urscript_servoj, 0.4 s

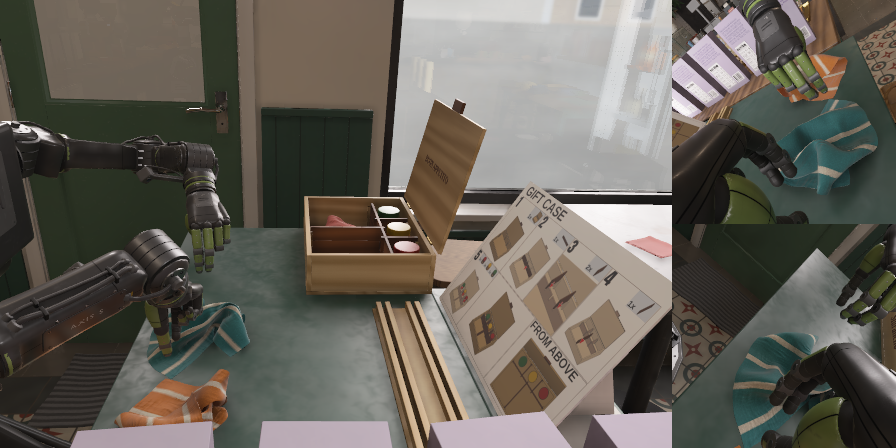R joints 78 54 -76 105 111 -69 -48, 419 -147 860, -1 1 -100, -8 100 1, 21, tips 15 29 124, 24 65 125, 6 65 125, -10 40 67, -22 39 60. L joints 69 48 -65 113 92 -55 -13, 440 60 893, 4 -21 -98, -31 93 -22, 30, tips 15 -25 125, 24 -69 125, 6 -70 125, -10 -40 66, -21 -39 60. Torso joints 311. Base. Camera 614 -832 1347, 9 92 -38, 100 -8 4
servoj([1.3550, 0.9392, -1.3335, 1.8327, 1.9447, -1.2007, -0.8439]) # right
rq_move(198) # right
set_thumb([0.015, 0.029, 0.124]) # right
set_index([0.024, 0.065, 0.125]) # right
set_middle([0.006, 0.065, 0.125]) # right
set_ring([-0.010, 0.040, 0.067]) # right
set_little([-0.022, 0.039, 0.060]) # right
servoj([1.2013, 0.8339, -1.1310, 1.9646, 1.6068, -0.9663, -0.2295]) # left
rq_move(176) # left
set_thumb([0.015, -0.025, 0.125]) # left
set_index([0.024, -0.069, 0.125]) # left
set_middle([0.006, -0.070, 0.125]) # left
set_ring([-0.010, -0.040, 0.066]) # left
set_little([-0.021, -0.039, 0.060]) # left
set_torso([0.311])
set_base([0.000, 0.000, 0.0000])

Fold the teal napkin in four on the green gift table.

servoj([1.3422, 0.9335, -1.3379, 1.8288, 1.9342, -1.1891, -0.8490]) # right
set_thumb([0.015, 0.028, 0.124]) # right
set_index([0.024, 0.065, 0.126]) # right
set_middle([0.006, 0.065, 0.126]) # right
set_little([-0.021, 0.039, 0.060]) # right
servoj([1.2275, 0.8163, -1.1682, 2.0304, 1.4260, -0.9728, 0.0293]) # left
set_little([-0.021, -0.039, 0.059]) # left
set_base([0.000, 0.000, -0.0002])
